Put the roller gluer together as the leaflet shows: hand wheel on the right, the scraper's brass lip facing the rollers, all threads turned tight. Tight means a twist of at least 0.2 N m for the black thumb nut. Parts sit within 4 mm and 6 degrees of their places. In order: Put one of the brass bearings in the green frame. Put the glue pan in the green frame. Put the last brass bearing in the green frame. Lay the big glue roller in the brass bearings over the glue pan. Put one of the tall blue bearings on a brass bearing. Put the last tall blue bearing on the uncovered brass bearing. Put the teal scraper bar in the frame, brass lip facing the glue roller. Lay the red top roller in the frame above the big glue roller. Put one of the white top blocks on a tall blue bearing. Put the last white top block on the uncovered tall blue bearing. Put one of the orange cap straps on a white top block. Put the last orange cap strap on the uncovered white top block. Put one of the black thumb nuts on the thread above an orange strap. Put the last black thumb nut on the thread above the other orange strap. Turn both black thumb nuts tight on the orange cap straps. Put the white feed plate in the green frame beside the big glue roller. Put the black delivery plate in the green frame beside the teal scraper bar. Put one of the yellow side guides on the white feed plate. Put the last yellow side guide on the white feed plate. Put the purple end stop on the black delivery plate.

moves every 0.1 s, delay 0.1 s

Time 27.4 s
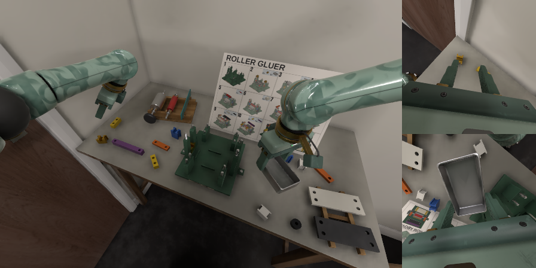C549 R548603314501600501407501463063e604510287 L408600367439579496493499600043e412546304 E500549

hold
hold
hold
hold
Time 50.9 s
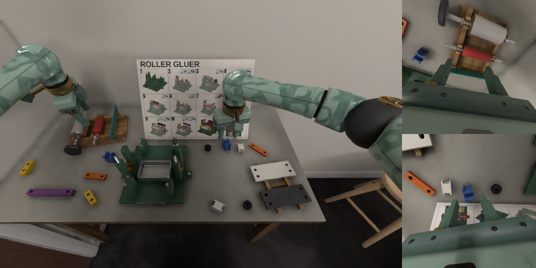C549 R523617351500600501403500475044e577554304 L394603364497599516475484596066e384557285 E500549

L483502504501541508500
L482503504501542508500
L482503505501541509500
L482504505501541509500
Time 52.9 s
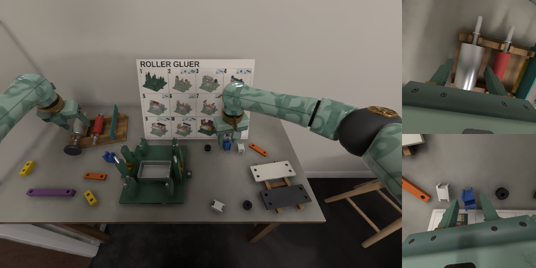C549 R523626351500600501403500476044e576558303 L375622370495597525598499522066e386565284 E500549

R500500499500500500460 L500505499
R500499499500500500460 L500503499
R500499500500500500478
hold
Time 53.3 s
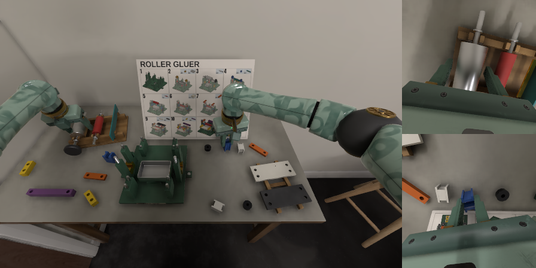C549 R523627351500600501403500476022e576559303 L375626369495597525598499522066e387567284 E500549

hold
L500499500500500500460
L500499500500500500460
L500499500500500500460
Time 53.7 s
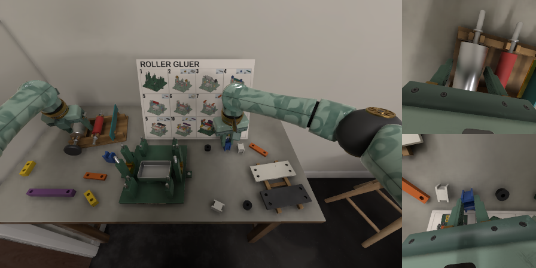C549 R523627351500600501403500476022e576559303 L375626369495597525598499522051e387567284 E500549

L500499499500500500490
L500499499500500500490
L500499500500500500490
hold
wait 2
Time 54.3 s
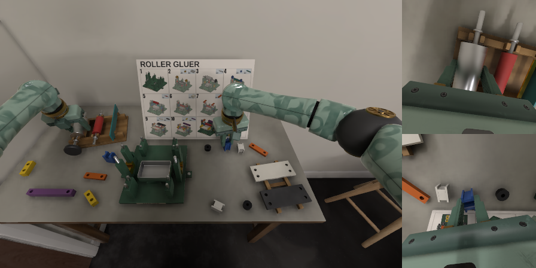C549 R523627351500600501403500476022e576559303 L375626370495597525598499522049e387567284 E500549

hold
L500487499
L500473499500499500500
L501462498500496499500e490483499
L505457496499492499500
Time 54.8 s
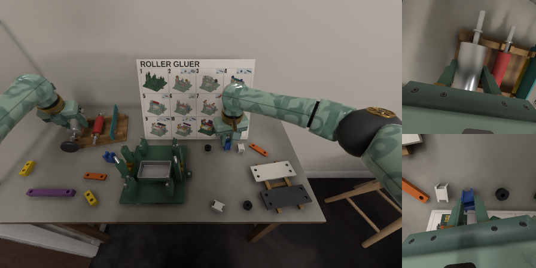C549 R523627351500600501403500476022e576559303 L376619369495597525597499523049e386565283 E500549

L514461491498486499500
L524469486498481499500
L529477483498478499500
L531482482498477499500
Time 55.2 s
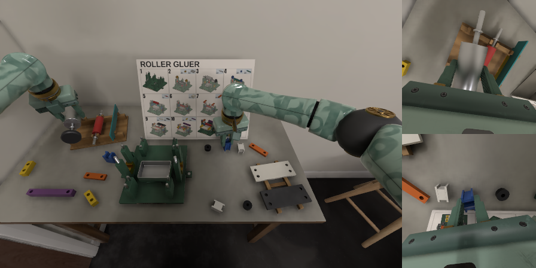C549 R523627351500600501403500476022e576559303 L383605365491597521589498545049e382559282 E500549

L533485481498475499500
L535486479498474499500
R501499499 L536487479498473500500
L535488479499473500500
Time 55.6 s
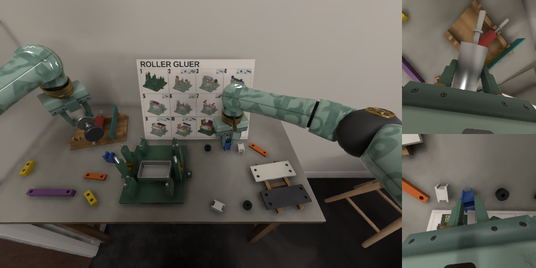C549 R523627351500600501403500476022e576559303 L398600356485598514566499575049e380557281 E500549

L535488479500474501500
L536488479500474501500
L538487478500474502500
L540486477500475502500
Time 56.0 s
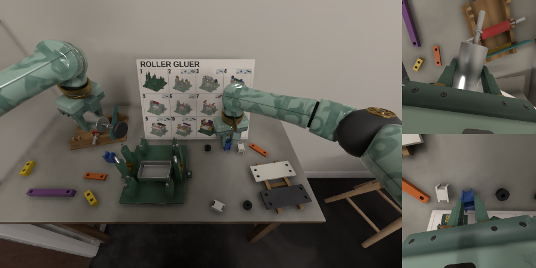C549 R523627351500600501403500476022e576559303 L413596347479598507531500595049e382552284 E500549

L545485475501478502500
L551483472501482502500
L554483471500490501500
L553484472
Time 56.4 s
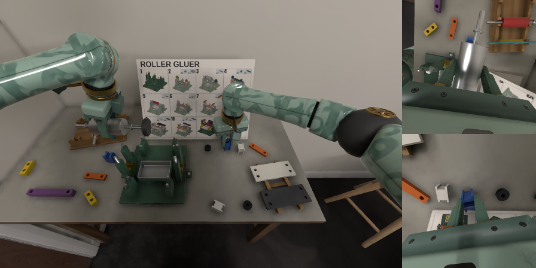C549 R523627351500600501403500476022e576559303 L433590336475597502501499600049e388543291 E500549

L550489473
L547496474
L537508480
L525520486
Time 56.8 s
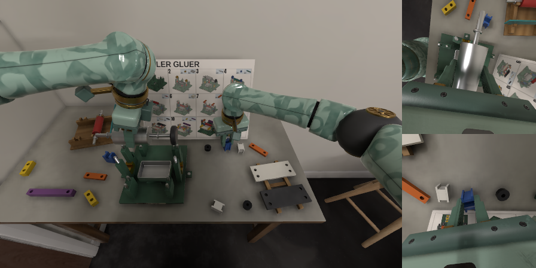C549 R523627351500600501403500476022e576559303 L454588325475597501501499600049e399535299 E500549

L513534492e510529505
L506543497
L503542498
L501535499
